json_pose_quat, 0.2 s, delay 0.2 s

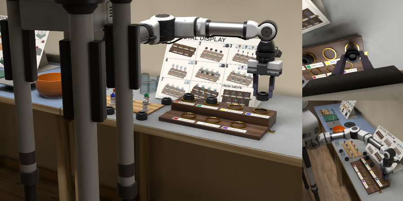R 576 -520 916, 0 -1 -100, -26 -96 1, 42. Base. Camera -992 -513 1355, 93 24 -29, 25 -97 0
{"arm": {"position": [0.576, -0.520, 0.916], "rotation": [0.005, 0.991, -0.133, 0.002], "gripper": 0.042}, "base": [0.000, 0.000, 0.000]}

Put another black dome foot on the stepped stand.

{"arm": {"position": [0.576, -0.516, 0.875], "gripper": 0.039}}
